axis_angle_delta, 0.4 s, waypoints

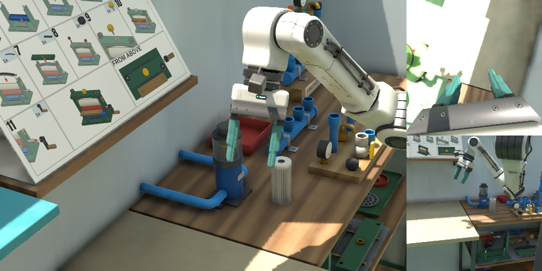R 764 115 255, -2 40 -92, 86 47 19, 62. Base. Camera 281 1036 849, 47 -75 -47, -86 -51 -5

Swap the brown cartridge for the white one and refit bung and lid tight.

position: -0.6 -10.8 -2.0; rotation: -0.89 0.06 -0.46 26.1
base: 0.1 0.0 0.0
